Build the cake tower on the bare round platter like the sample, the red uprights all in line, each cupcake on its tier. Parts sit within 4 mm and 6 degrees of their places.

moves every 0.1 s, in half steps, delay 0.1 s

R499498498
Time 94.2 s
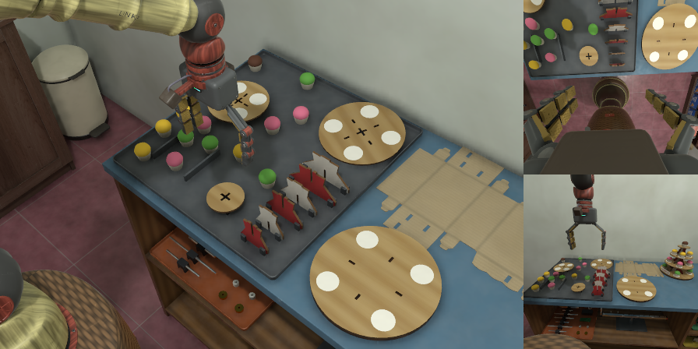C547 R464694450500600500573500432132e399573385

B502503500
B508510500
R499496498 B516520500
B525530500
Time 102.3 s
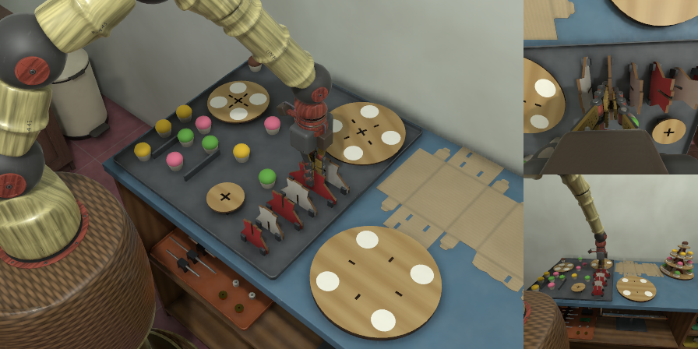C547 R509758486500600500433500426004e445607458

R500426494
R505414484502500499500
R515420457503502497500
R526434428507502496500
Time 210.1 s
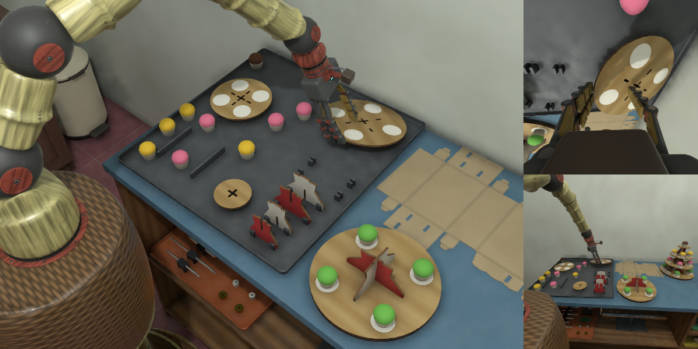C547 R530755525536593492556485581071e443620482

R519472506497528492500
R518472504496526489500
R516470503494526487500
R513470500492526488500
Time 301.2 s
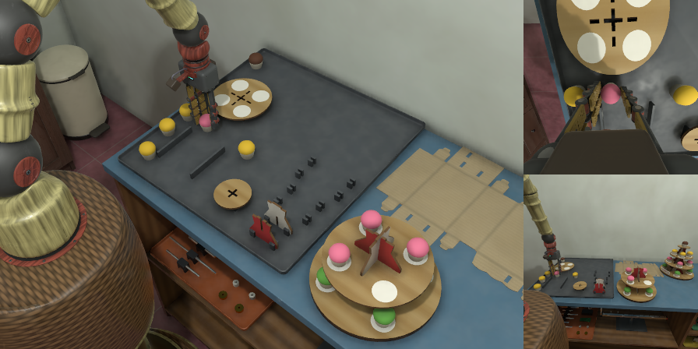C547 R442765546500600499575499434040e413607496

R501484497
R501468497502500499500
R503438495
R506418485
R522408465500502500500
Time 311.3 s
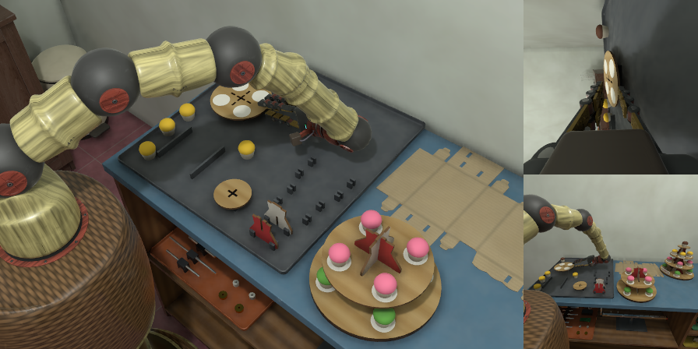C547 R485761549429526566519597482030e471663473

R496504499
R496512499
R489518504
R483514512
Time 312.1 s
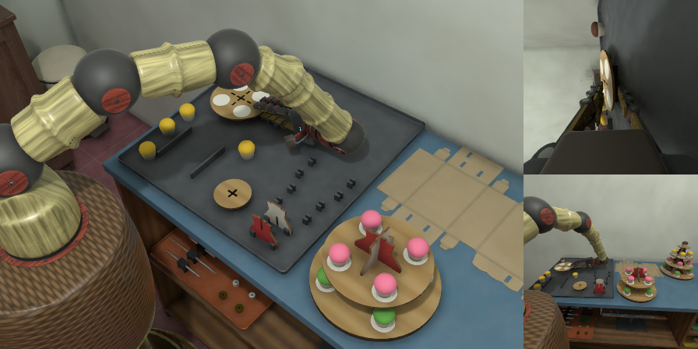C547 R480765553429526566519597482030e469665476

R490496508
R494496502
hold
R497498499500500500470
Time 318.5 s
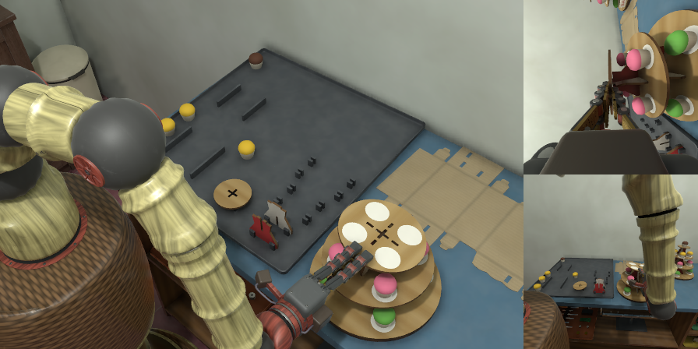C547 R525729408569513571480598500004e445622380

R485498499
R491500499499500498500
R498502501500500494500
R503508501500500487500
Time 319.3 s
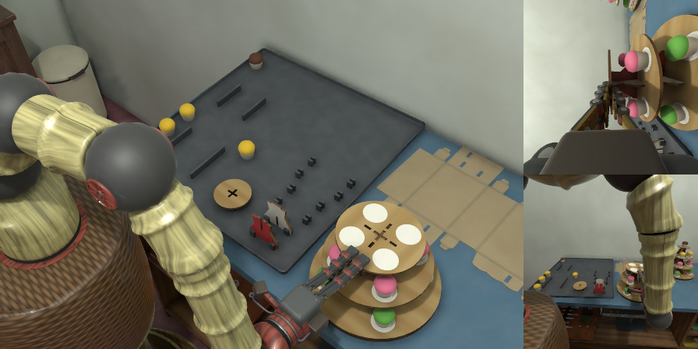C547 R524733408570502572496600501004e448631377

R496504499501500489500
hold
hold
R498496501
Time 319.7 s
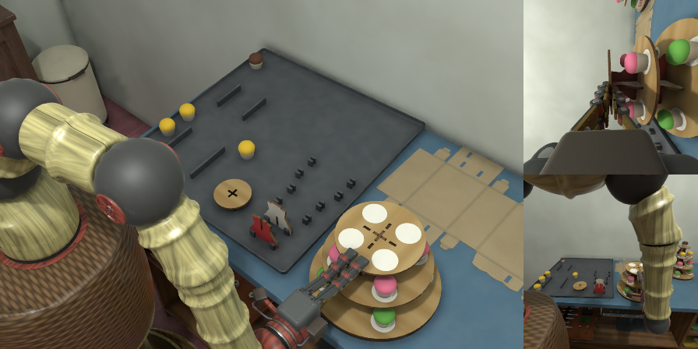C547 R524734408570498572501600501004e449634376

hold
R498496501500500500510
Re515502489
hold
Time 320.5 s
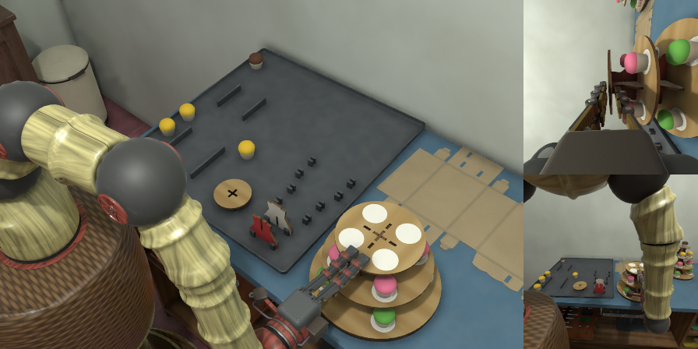C547 R524734408570499572501600501016e450634375

hold
R492498494
R485498486
R473496477
R469496470
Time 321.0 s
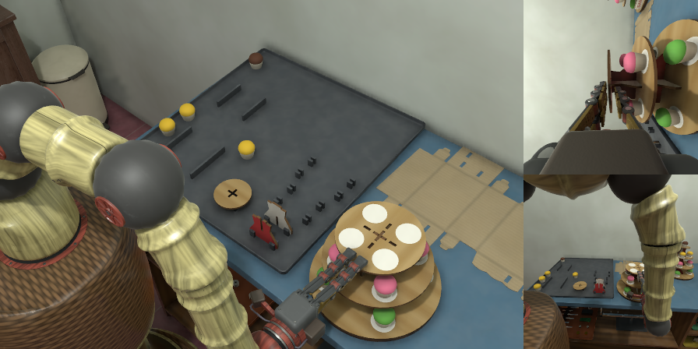C547 R522734406570499571501600501016e448634373

R471496476
R480496484
R489496493
hold
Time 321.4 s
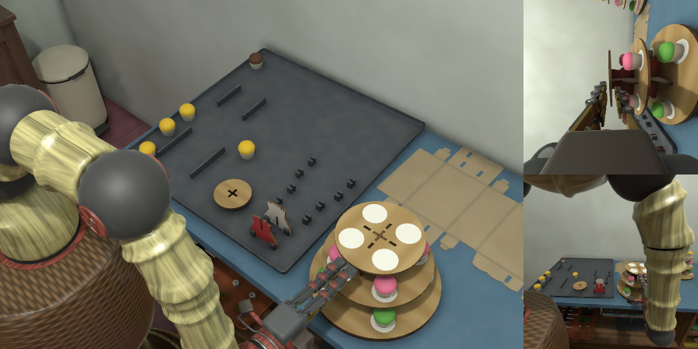C547 R518734402570499572501600501016e446634370

hold
R498484501
R496468501
R493440504499500503500
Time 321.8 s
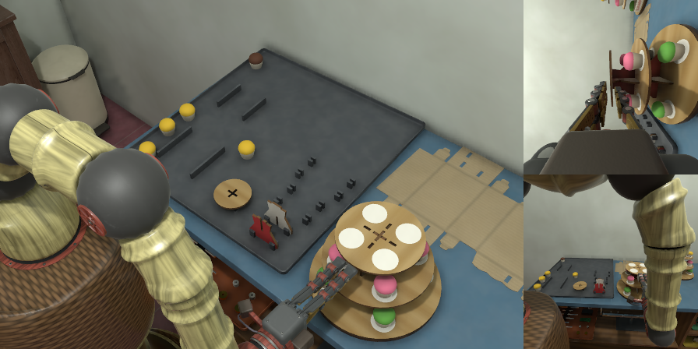C547 R518731402570499572501600501016e445631371

R489424510494500506506
R481440524486500513500
R472472537477498520500
R468502543473498526500
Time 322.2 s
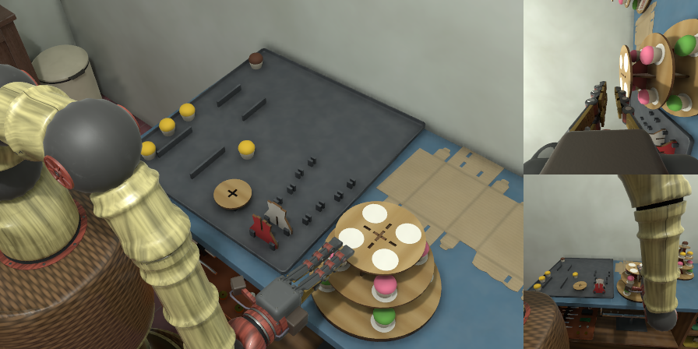C547 R514721406570512571492599492018e437614379

R466514543471498527500
R464520544471498527500
R466520543471496527500
R466520543471498527500
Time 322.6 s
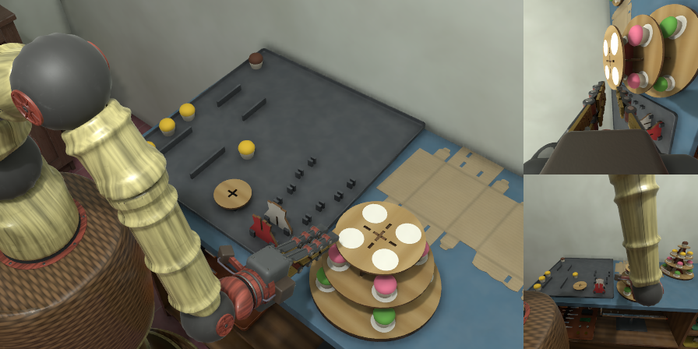C547 R508725415564539566474592472022e431601390

R466520543471498527500
R464520544471498527500
R464520542471498527500
R465520541471498527500
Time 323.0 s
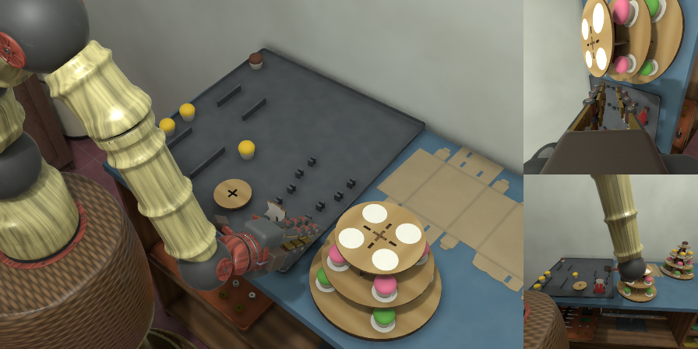C547 R501730424554563556458578454022e425591403

R465518541472498529500
R466518543472498529500
R464520544471498527500
R464520542471498527500
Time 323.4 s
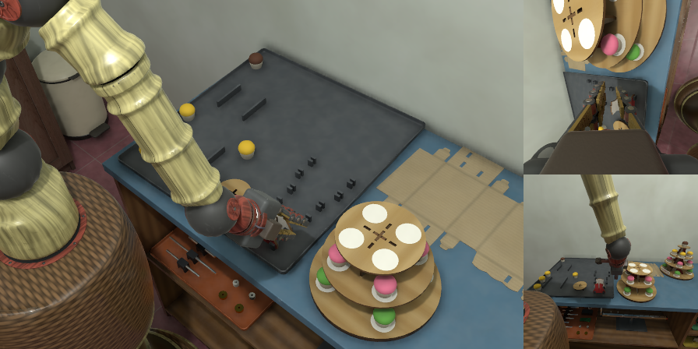C547 R495735433539582542445557439022e421584416

R463518540471498527500
R467518539473498526500
R469518538475498525500
R472516535476498523500
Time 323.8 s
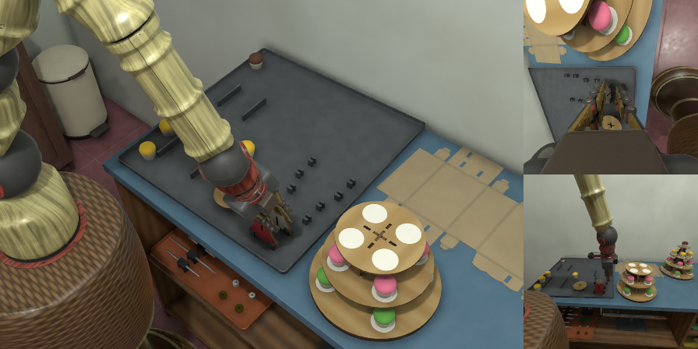C547 R488739441522594524437533429022e424580426

R473514532479500520500
R472512531481500519500
R470512529479500520500
R472512529477500520500
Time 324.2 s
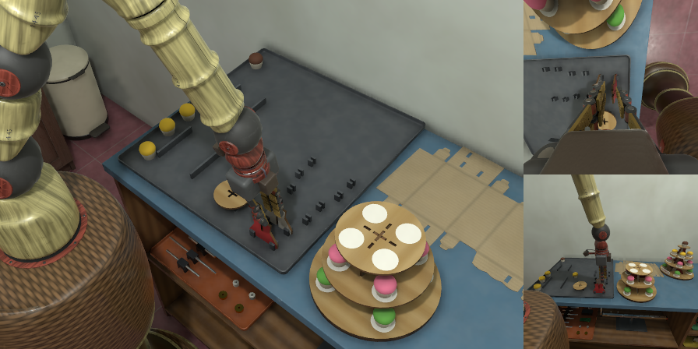C547 R483742448509599510435513425022e428580435

R478510522482500517500
R486506515489500510500
hold
R494498500499500503500
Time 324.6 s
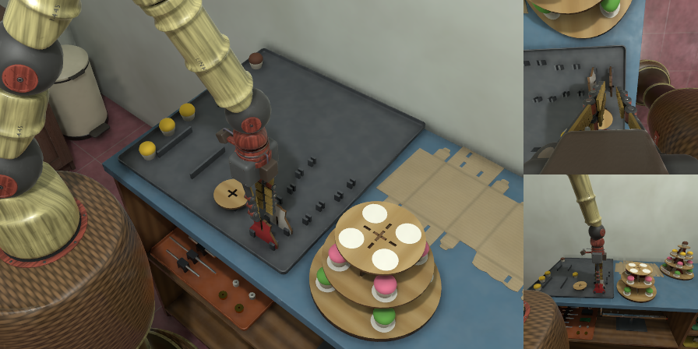C547 R480745452500600500434500425022e431582441

hold
R498496501500500500500
hold
R498498501
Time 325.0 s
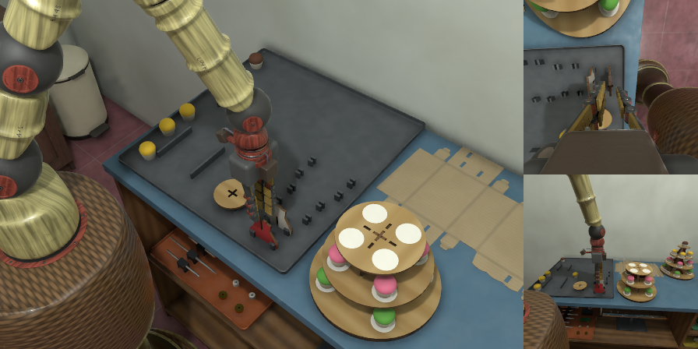C547 R480744452500600500434500425022e431582441

R497506499
R499516498
R502532499
R500546500
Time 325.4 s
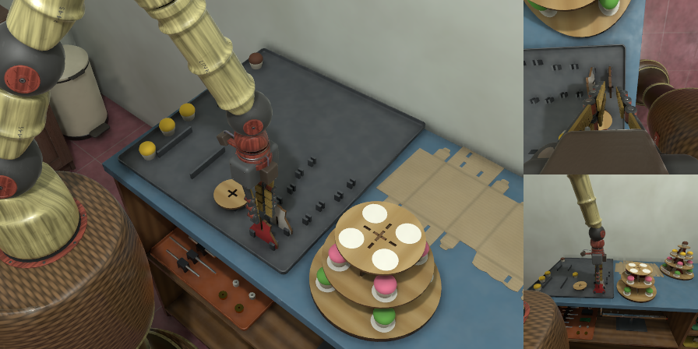C547 R480748452500600500434500425022e435585441

R497554499
R496554499499500498500
R497542499
R498526501
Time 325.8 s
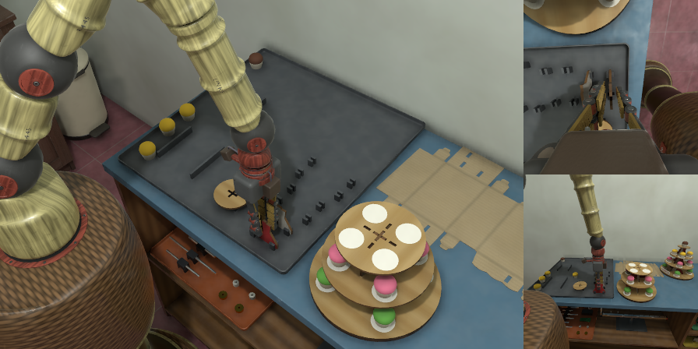C547 R480760452500600500434500425022e443592443

R498510501
hold
R496498499
R497498499500500500478
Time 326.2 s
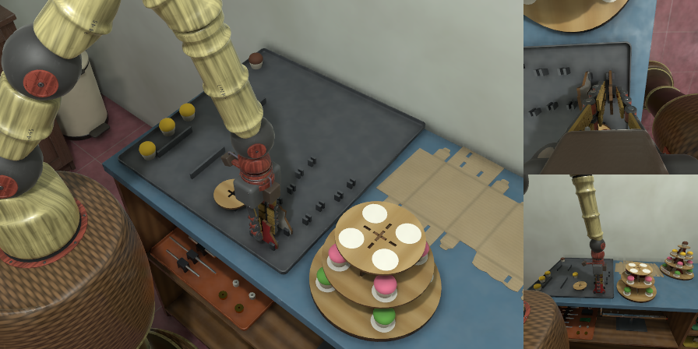C547 R480761452500600500434500425022e445593444

hold
hold
hold
hold
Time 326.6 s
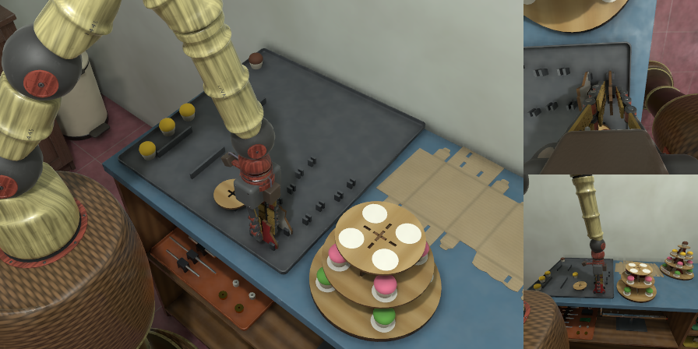C547 R480762452500600500434500425017e445593443

hold
hold
hold
hold
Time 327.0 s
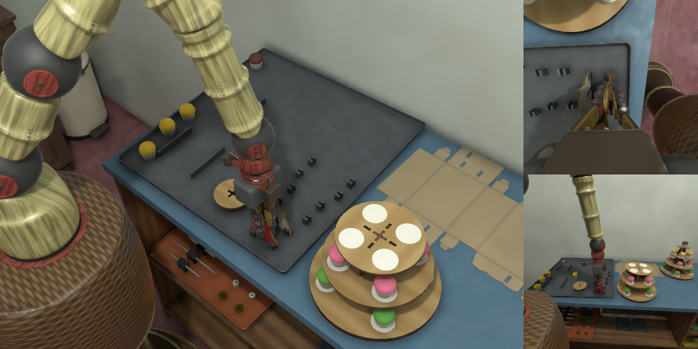C547 R480762452500600500434500425004e445593444

hold
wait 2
R498482501
R496468501
R496452499
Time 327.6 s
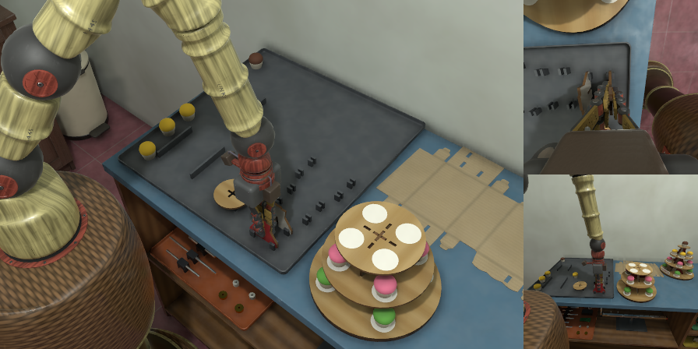C547 R480759452500600500434500425004e443591443

R496442499
R499426498
R503414497
R516402490502500499500
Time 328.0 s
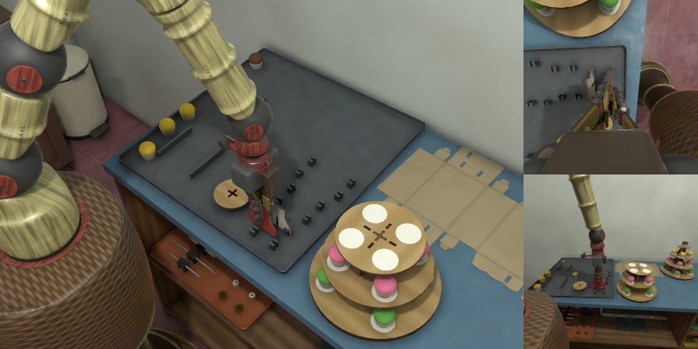C547 R481745451501600500434500425004e431583441

R530396481504500499500
R549402471505500496500
R567414460507500496500
R579428454508500493500
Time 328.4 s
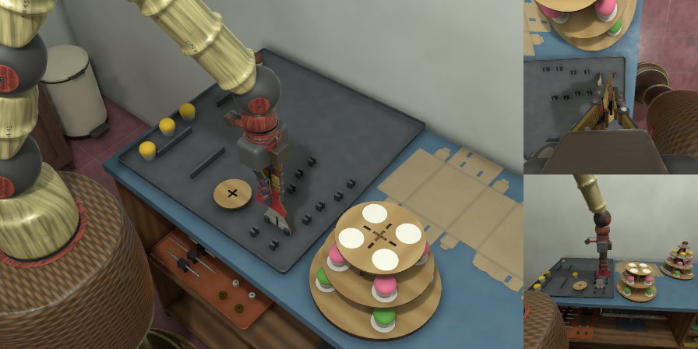C547 R490725446503600504434505425004e420576434

R586438450510502492500
R588444449509502490500
R588442449508502491500
R586440450508500491500
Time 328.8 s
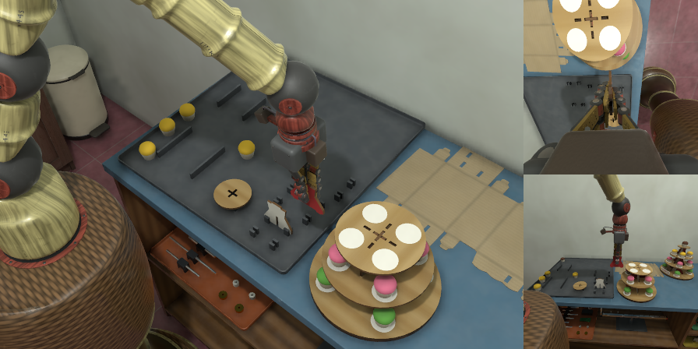C547 R509714436508599511434514426004e422577428

R586442448509500490500
R586444448509502489500
R586446450509502489500
R576474455508500491500
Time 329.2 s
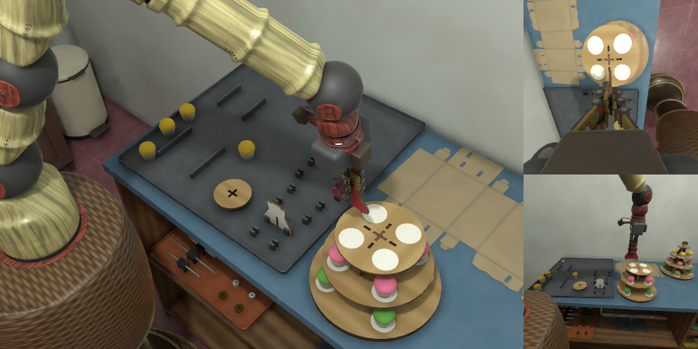C547 R528702425514597517435523428004e428580422

R560506465506500494500
R535526480
R512526492
R496516501
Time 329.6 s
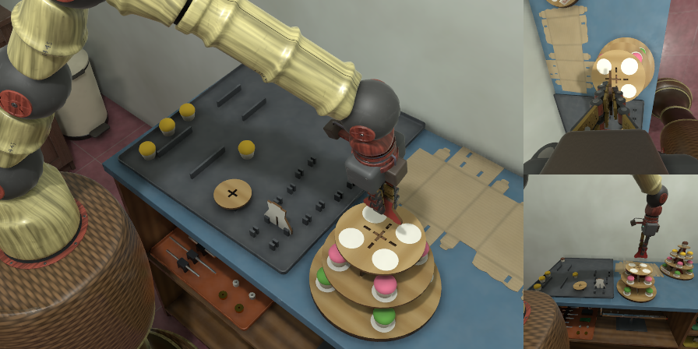C547 R537706420517596520436526428004e435584419

R492502503501500497500
hold
hold
hold
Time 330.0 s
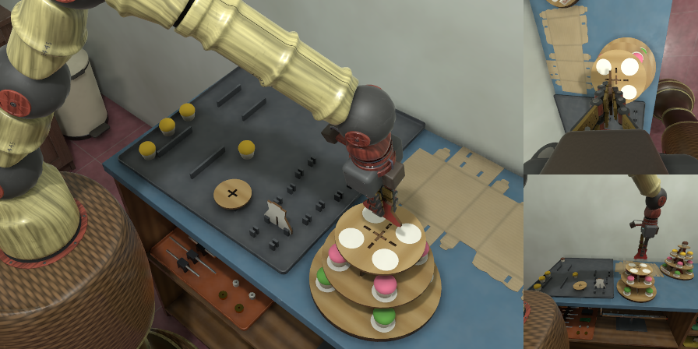C547 R536707420518596521436527428004e435584419

hold
R496510501
R494526500
R494546500499500498500
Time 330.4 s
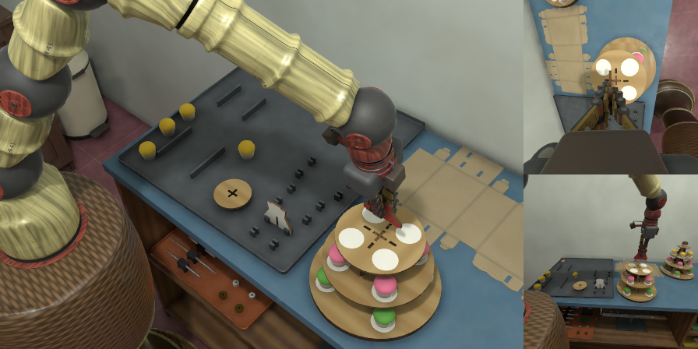C547 R536710420517596521436527428004e436585419

R496554501
R496550501
R496536501
R497518499
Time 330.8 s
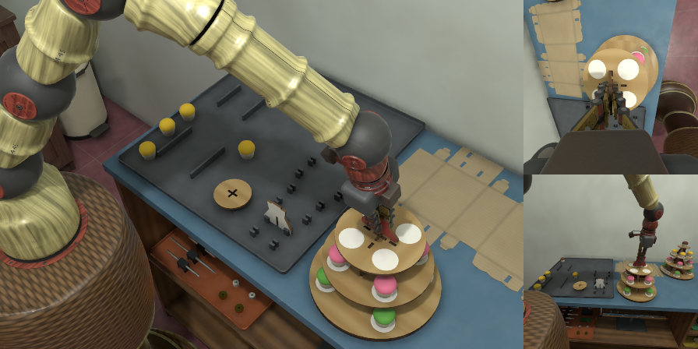C547 R536720420518596521436527428004e440589418

R496506499
R495500497
R493500498
R495498497498500501500
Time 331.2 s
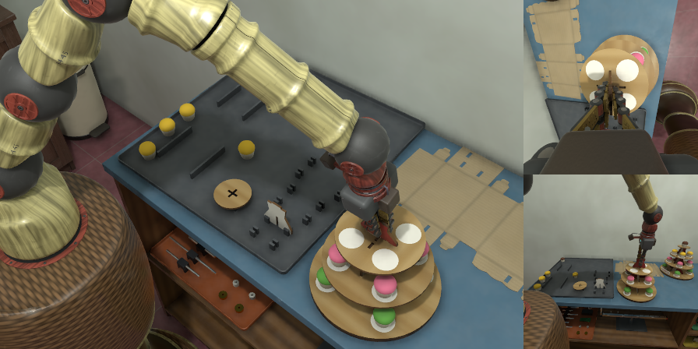C547 R536722420518596521436528428004e441589418

R495498497494500506500
R499498503486500513500
R505500509479500520500
R508500512475500521500
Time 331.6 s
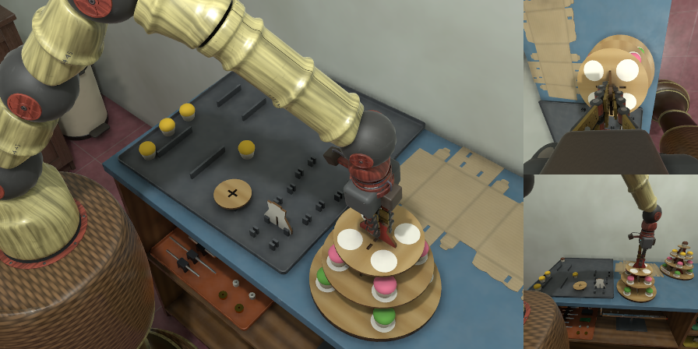C547 R536722421510599512434516426004e444591421

R508500510479500518500
R504498507485502511500
R501498502492502507500
R500500500
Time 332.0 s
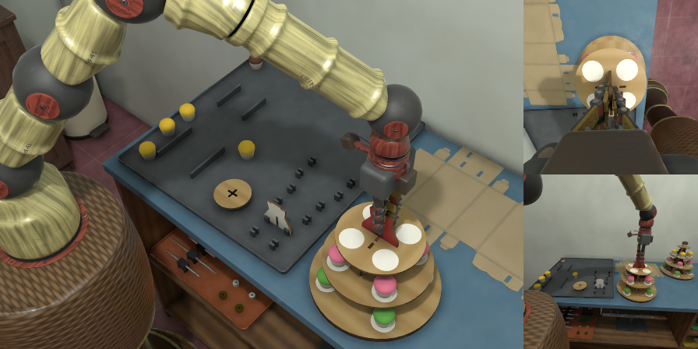C547 R538722422500600500433500426004e449595425

hold
hold
R498498501499500498524
hold
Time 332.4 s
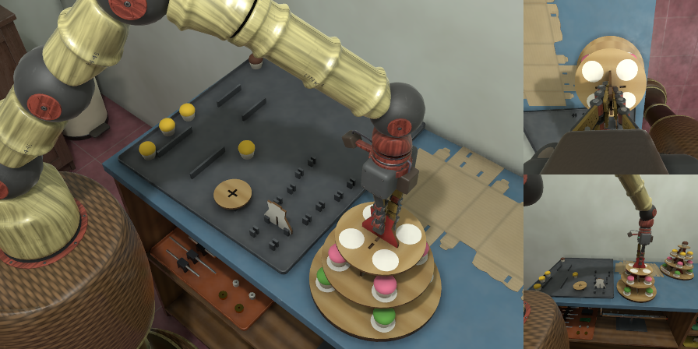C547 R538722422500600500433500426004e449595425

hold
hold
hold
hold
